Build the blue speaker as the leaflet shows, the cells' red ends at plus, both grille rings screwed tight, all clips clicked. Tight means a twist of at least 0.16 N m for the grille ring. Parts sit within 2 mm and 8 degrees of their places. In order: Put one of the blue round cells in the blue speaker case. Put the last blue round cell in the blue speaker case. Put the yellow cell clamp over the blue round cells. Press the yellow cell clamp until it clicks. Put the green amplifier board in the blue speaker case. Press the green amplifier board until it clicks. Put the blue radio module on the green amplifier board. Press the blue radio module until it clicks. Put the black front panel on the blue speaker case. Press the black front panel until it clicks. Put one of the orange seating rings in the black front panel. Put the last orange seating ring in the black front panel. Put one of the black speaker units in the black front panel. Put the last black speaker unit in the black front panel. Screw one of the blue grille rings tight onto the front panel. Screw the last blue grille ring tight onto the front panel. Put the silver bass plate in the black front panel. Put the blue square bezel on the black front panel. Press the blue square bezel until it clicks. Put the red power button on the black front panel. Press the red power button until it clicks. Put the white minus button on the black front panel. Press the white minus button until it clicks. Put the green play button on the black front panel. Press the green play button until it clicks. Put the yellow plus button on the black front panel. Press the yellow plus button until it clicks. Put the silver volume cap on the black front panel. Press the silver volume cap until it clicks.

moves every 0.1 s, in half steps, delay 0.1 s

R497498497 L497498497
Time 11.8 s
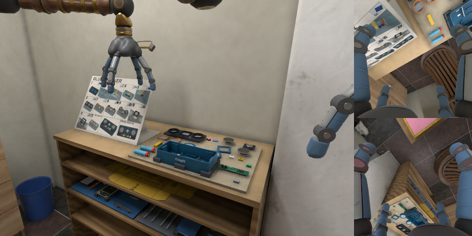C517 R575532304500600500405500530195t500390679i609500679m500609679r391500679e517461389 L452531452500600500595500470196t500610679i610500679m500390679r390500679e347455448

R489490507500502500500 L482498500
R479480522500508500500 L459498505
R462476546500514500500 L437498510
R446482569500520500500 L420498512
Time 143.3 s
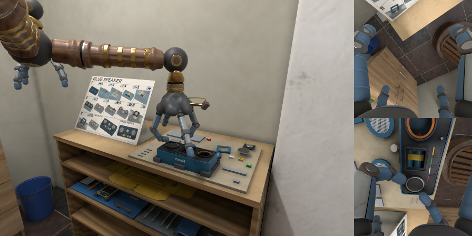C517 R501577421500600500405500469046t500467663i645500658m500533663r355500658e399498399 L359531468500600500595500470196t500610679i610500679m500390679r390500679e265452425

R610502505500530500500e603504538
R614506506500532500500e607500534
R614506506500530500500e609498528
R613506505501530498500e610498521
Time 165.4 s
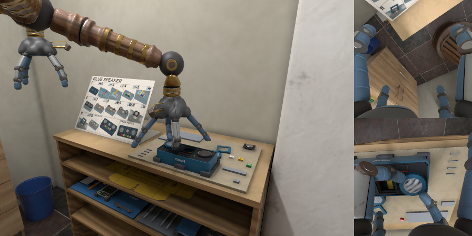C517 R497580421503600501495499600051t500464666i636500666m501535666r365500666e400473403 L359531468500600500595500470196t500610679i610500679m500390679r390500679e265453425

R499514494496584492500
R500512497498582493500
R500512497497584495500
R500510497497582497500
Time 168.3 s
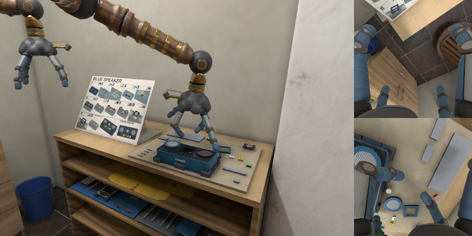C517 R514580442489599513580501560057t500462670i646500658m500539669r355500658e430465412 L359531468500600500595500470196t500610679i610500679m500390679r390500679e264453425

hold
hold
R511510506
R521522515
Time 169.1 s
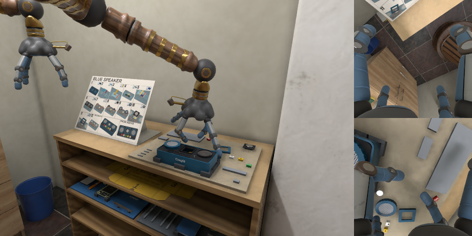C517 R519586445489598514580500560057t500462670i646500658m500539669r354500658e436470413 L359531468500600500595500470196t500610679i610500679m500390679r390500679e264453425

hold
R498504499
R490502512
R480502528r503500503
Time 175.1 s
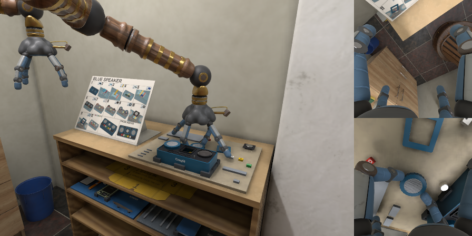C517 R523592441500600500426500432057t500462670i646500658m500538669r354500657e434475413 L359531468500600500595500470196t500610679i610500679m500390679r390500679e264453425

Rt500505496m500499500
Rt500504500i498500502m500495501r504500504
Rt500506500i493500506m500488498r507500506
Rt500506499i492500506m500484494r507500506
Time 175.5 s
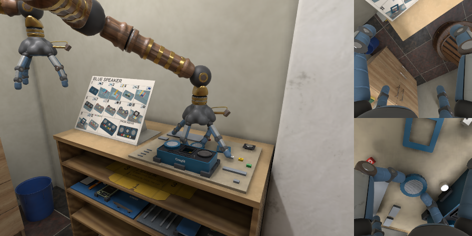C517 R523592441500600500426500432054t500464668i644500660m500537668r357500660e434475413 L359531468500600500595500470196t500610679i610500679m500390679r390500679e264453425

R503492497t500508496i492500507m500485492r508500506
R503480497t500509495i492500506m500487493r508500506
R502462491500490500500i492500506m500489494r508500506
R502444478500474500500t500508495i492500505r508500505
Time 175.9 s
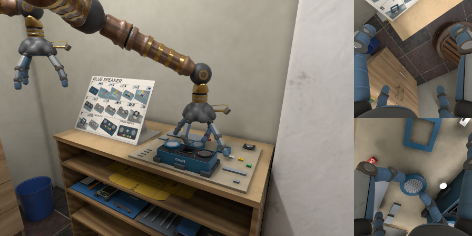C517 R523587440500600500429500430051t500465667i633500668m500535667r366500667e433472413 L359531468500600500595500470196t500610679i610500679m500390679r390500679e264453425

R504442464500456500500i492500505m500488493r508500505
R507460451500440500500i493500504r508500505
R507476444500430500500i493500504r508500505
R510484441500426500500
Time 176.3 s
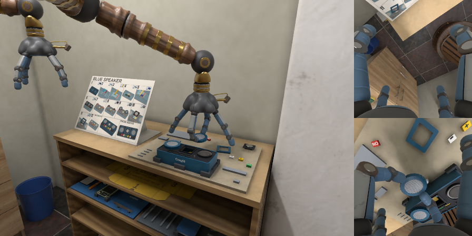C517 R524578431500600501465501406051t500465666i624500673m500536667r376500673e431465412 L359531468500600500595500470196t500610679i610500679m500390679r390500679e264453425

R511486439500424500500t500506497i495500502m500487493
R510488438497426500500
R507488438497426500500i496500501
R504488441500424500500i496500502
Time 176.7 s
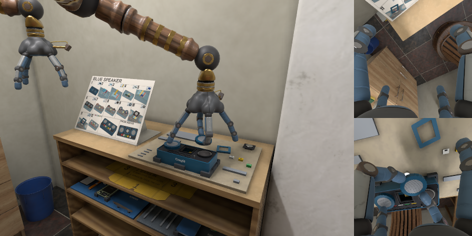C517 R526575417500600500523500403051t500465666i619500676m500535667r379500675e431462412 L359531468500600500595500470196t500610679i610500679m500390679r390500679e264453425

R502492444500426500500
R499496448500428500500
R497504459500438500500
R497514472497456500500
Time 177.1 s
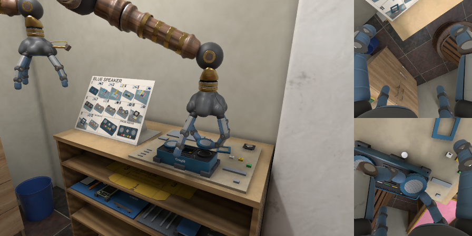C517 R525574407500600501570501429051t500465666i616500677m500535667r379500675e431461412 L359531468500600500595500470196t500610679i610500679m500390679r390500679e264453425

R498516483497474500500
hold
hold
hold
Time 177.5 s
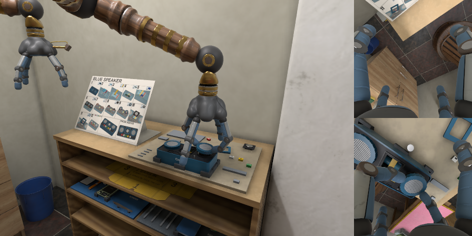C517 R525576405500600500578500437051t500465666i616500677m500535667r379500675e431463412 L359531468500600500595500470196t500610679i610500679m500390679r390500679e264453425

R498510499
R499518502500504500500
R500512500500522500500
R501502498502544501500t500506498
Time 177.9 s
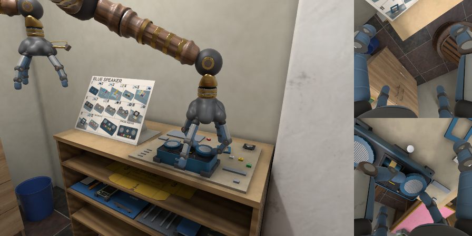C517 R525579405500600500573499431051t500465666i616500677m501535666r379500675e431464412 L359531468500600500595500470196t500610679i610500679m500390679r390500679e264453425

R501502496500566503500
R501504496498582506500m496487493
R503504497498590512500
R503502497499594514500
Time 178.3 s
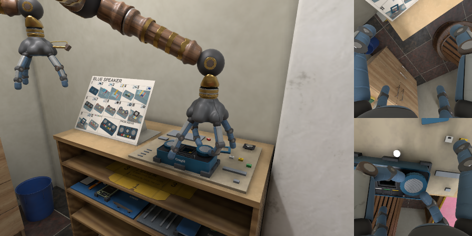C517 R525579405496600499523500403051t500464668i616500677m502534666r379500675e436462413 L359531468500600500595500470196t500610679i610500679m500390679r390500679e264453425

R501502496500598516500
R499502494504600514500t500509496m497489495
R498502493504600508500
R497502495500600500500
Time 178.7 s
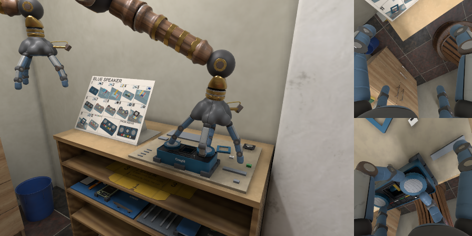C517 R526579405489599506449500414051t500463668i616500677m501534665r379500675e443458413 L359531468500600500595500470196t500610679i610500679m500390679r390500679e264453425

R494502498495594496500
R494502498492586494500
R497502500489582494500
R500502500490580497500
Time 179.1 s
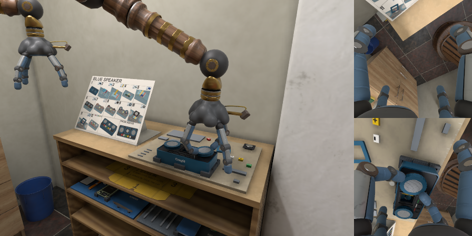C517 R525579405497600506409499458051t500464668i616500677m499535666r379500675e439456412 L359531468500600500595500470196t500610679i610500679m500390679r390500679e264453425

R500502500491580498500
R500502497493584499500
R500502497497588500500
R501502498500592500500
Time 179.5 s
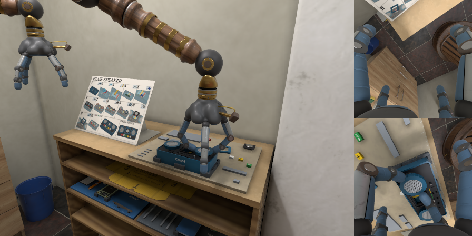C517 R524579405500600500402500522051t500465667i616500677m499535666r379500675e436456412 L359531468500600500595500470196t500610679i610500679m500390679r390500679e264453425

R501502498500594500500m500488494
R501502498499592502500
R501502498497588503500
R503502497496586507500
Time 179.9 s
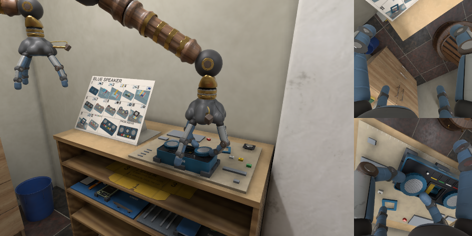C517 R524579405499600500441500581051t500465667i616500677m500535667r379500675e436455412 L359531468500600500595500470196t500610679i610500679m500390679r390500679e264453425

R504502495495588512500
R505502497497590516500
R507502495500594516500
R505502494501598511500
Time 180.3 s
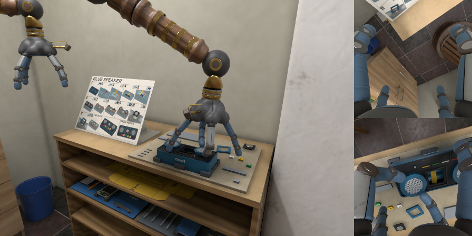C517 R524579406489599502516499599051t500465667i616500677m500536667r379500675e445453412 L359531468500600500595500470196t500610679i610500679m500390679r390500679e264453425

R504502493501600506500
R501502493498600499500
R498504493497596497500
R497504495495588496500
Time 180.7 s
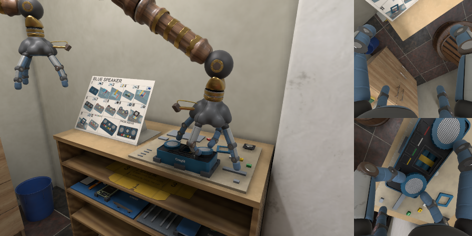C517 R525579406493599509580500560051t500466667i616500677m502537667r379500675e445450412 L359531468500600500595500470196t500610679i610500679m500390679r390500679e264453425

R498504493494576498500
R498504493497560500500t500505497m495485493
R499504494499542502500m490485493
hold
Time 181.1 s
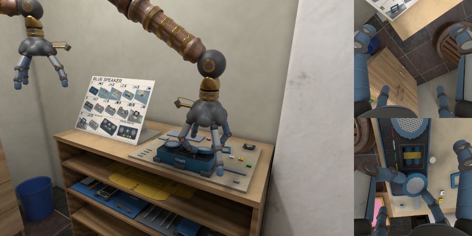C517 R525579405499600509598500518051t500466666i616500677m506537667r379500675e442449411 L359531468500600500595500470196t500610679i610500679m500390679r390500679e264453425

hold
hold
R499500494504504498500
R499498492508506496500t500505498m489486493
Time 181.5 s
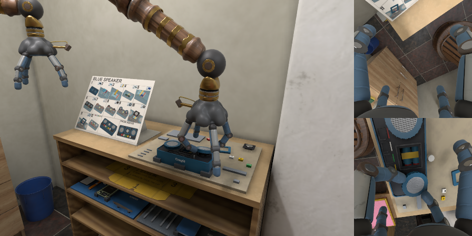C517 R525579405499600509599499517051t500466666i616500677m504536667r379500675e442448411 L359531468500600500595500470196t500610679i610500679m500390679r390500679e264453425

R500498490512506495500
R499500489516508493500m495486493
R497500485519512492500
R497500485519512490500t501506497m502486492
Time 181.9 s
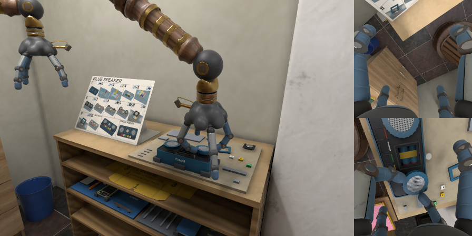C517 R525579404506598521599492509049t500466666i616500677m495535666r379500675e441447411 L359531468500600500595500470196t500610679i610500679m500390679r390500679e264453425

R500500490516508490500
R499500494514506493500
hold
hold
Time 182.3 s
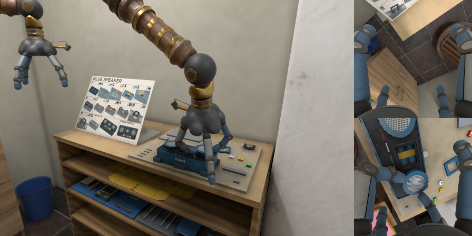C517 R524579403512595530599486503049t500465667i616500677m497534666r379500675e440448411 L359531468500600500595500470196t500610679i610500679m500390679r390500679e264453425

R503500497
hold
Rm501487492
R504500495497500497500
R505500494494500498500
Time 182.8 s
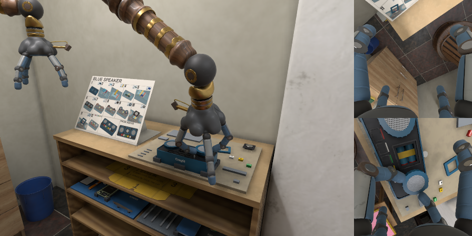C517 R525579403513595529599486503049t500465667i616500677m498534666r379500675e439449411 L359531468500600500595500470196t500610679i610500679m500390679r390500679e264453425

R504500495494500498500
R503502497
R501504496498500499500t500507496m501488493
hold
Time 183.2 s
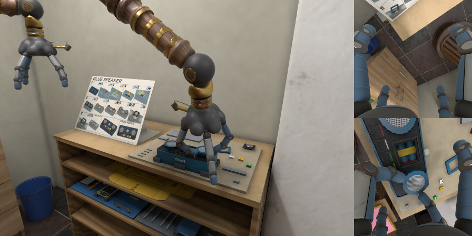C517 R525579402514595526599484504049t500465667i616500677m498534666r379500675e438449411 L359531468500600500595500470196t500610679i610500679m500390679r390500679e264453425

R501502498
R501502498
hold
Rt500507495m502488491
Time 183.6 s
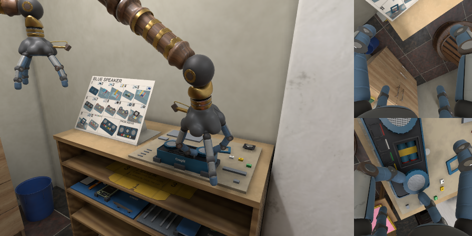C517 R525580402514595526599484504040t500467666i616500677m499526661r379500675e438449411 L359531468500600500595500470196t500610679i610500679m500390679r390500679e264453425

Rt500509493i501500499m501495496
Rt500510493m501497498
hold
Ri499500500
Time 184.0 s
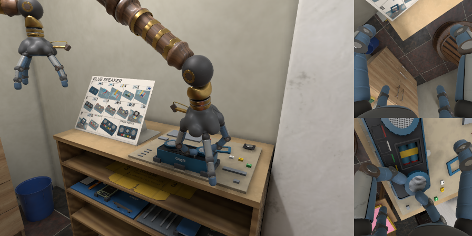C517 R524580403514596526599484504033t500468664i616500676m500521657r379500675e437450411 L359531468500600500595500470196t500610679i610500679m500390679r390500679e264453425

Rm500499500
R503500497500500500500
hold
Rt500507497m500497499
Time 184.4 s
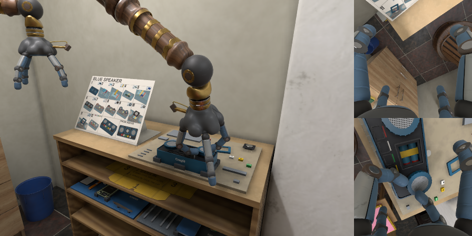C517 R525580402514596526599484504024t500476659i615500677m500520657r379500675e437450411 L359531468500600500595500470196t500610679i610500679m500390679r390500679e265453425

Rm500496500
Rt500503500
Rt500503501m500497500
Rt500503500m500497499
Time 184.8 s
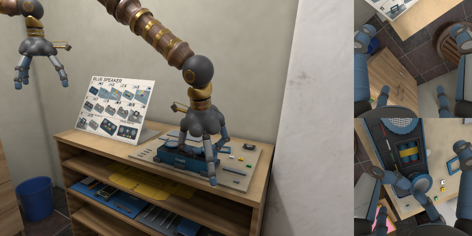C517 R525580402514596526599484504016t500481658i615500677m500516657r379500675e437450411 L359531468500600500595500470196t500610679i610500679m500390679r390500679e264453425

Rt500499504i531500481m500503506r475500482
Rt500500504m500503506
Rm500501505
Rt500503501m500500504
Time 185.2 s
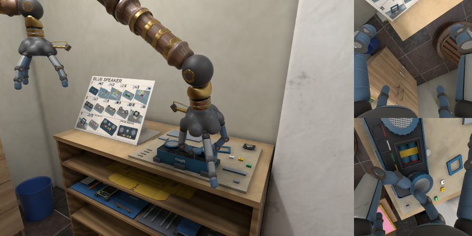C517 R525580402514596526599484504014t500481662i644500660m500515660r357500660e437449411 L359531468500600500595500470196t500610679i610500679m500390679r390500679e264453425

Rt500504500m500499503
Rt500498500m500506503
R501498498t500492499m500513503
R501492498t500483500m500522503
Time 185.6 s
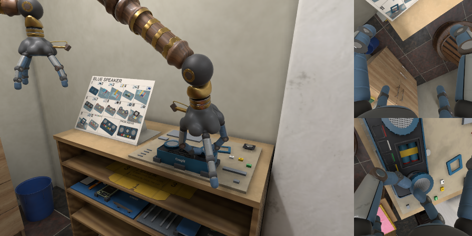C517 R524579402514596526599484504019t500479663i646500658m500518661r355500658e437449411 L359531468500600500595500470196t500610679i610500679m500390679r390500679e264453425

R504484501493496505500t500484503m500525506
R506478505485490509500t500488507m500515507
R512478507480472509500m500506505
R515482510475450508500t500498503m500500503
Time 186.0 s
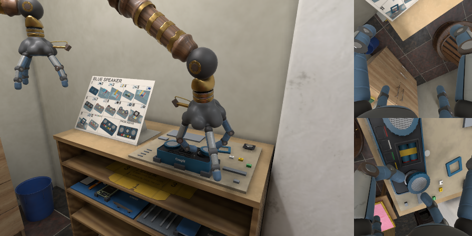C517 R525575403507598518598490516059t500462669i646500658m500540669r354500658e440444410 L359531468500600500595500470196t500610679i610500679m500390679r390500679e264453425

R515488510475428505500t500499501
R514492511477414502500
R511496509484406500500m500499500
R505498504491402498500
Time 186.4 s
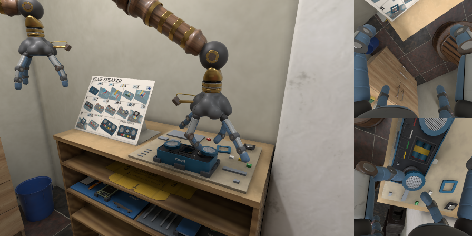C517 R528573406499600502568499573058t500461670i646500658m500539670r354500658e441448411 L359531468500600500595500470196t500610679i610500679m500390679r390500679e264453425

R503500500497404497500
R501500498498406499500
R501500496500406500500
R503500497501408498500e506496499
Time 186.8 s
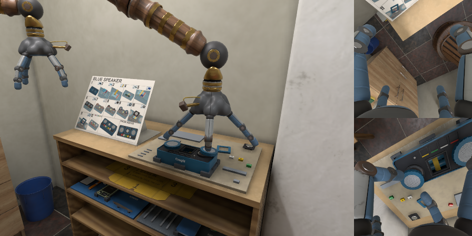C517 R528573406500600500509500600058t500461670i646500658m500539670r354500658e440449411 L359531468500600500595500470196t500610679i610500679m500390679r390500679e264453425

R503500497501408498500
R500500497500408500500
R500500497500408500500
R501498498500408500500
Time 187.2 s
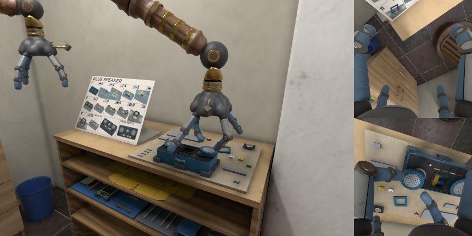C517 R528573406500600500433500575058t500461670i646500658m500539670r354500658e441448411 L359531468500600500595500470196t500610679i610500679m500390679r390500679e264453425

R501498496500406500500
R501500496501406498500
R501500498501408498500
R501500498500408500500e506496499
